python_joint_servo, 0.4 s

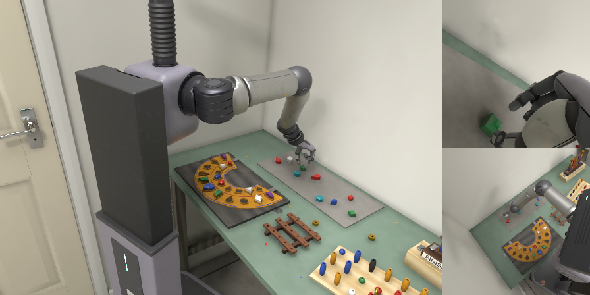R joints 97 22 29 79 62 47 -54, 573 -218 806, 0 0 -100, 72 -70 0, 17, tips 13 19 104, 13 61 105, 6 36 62, -8 34 56. Torso joints 832. Base. Camera -570 -684 1527, 69 54 -49, 62 -78 1
arm.servo_j([1.688, 0.390, 0.511, 1.374, 1.077, 0.818, -0.939])
arm.gripper.move(0.017)
arm.move_thumb(0.013, 0.019, 0.104)
arm.move_index(0.013, 0.061, 0.105)
arm.move_middle(0.006, 0.036, 0.062)
arm.move_ring(-0.008, 0.034, 0.056)
torso.move(0.832)
base.move(0.000, 0.000, 0.000)

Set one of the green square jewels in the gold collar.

arm.servo_j([1.624, 0.366, 0.510, 1.316, 1.059, 0.797, -0.916])
arm.gripper.move(0.009)
arm.move_thumb(0.013, 0.024, 0.104)
arm.move_index(0.013, 0.051, 0.105)
